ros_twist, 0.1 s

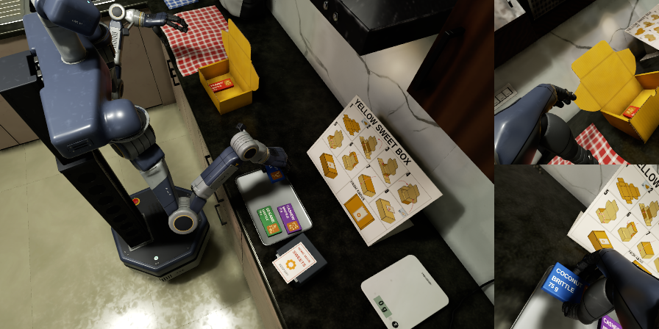R 482 -328 78, 0 0 -100, 100 -9 0, 47, tips 15 16 124, 21 78 125, 4 78 126, -13 78 121, -28 75 109. L 396 379 193, 54 -29 -79, -70 37 -61, 96, tips 15 12 123, 21 -105 124, 4 -106 126, -13 -107 122, -28 -105 102. Base. Camera 114 -840 1067, 25 48 -84, 89 -46 0

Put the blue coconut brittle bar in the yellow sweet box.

right_twist: {linear: {x: 0.001, y: 0.140, z: 0.075}, angular: {x: -0.01, y: -0.01, z: 0.38}}
right_gripper: {position: 0.032}
right_thumb: {thumb_x: 0.000, thumb_y: 0.000, thumb_z: 0.000}
right_index: {index_x: 0.000, index_y: 0.000, index_z: 0.000}
right_middle: {middle_x: 0.000, middle_y: 0.000, middle_z: 0.000}
right_ring: {ring_x: 0.000, ring_y: 0.000, ring_z: 0.000}
right_little: {little_x: 0.000, little_y: 0.000, little_z: 0.000}
left_twist: {linear: {x: 0.000, y: 0.000, z: 0.000}, angular: {x: 0.00, y: 0.00, z: 0.00}}
left_gripper: {position: 0.096}
left_thumb: {thumb_x: 0.000, thumb_y: 0.000, thumb_z: 0.000}
left_index: {index_x: 0.000, index_y: 0.000, index_z: 0.000}
left_middle: {middle_x: 0.000, middle_y: 0.000, middle_z: 0.000}
left_ring: {ring_x: 0.000, ring_y: 0.000, ring_z: 0.000}
left_little: {little_x: 0.000, little_y: 0.000, little_z: 0.000}
cmd_vel: {linear: {x: 0.000, y: 0.000}, angular: {z: 0.00}}
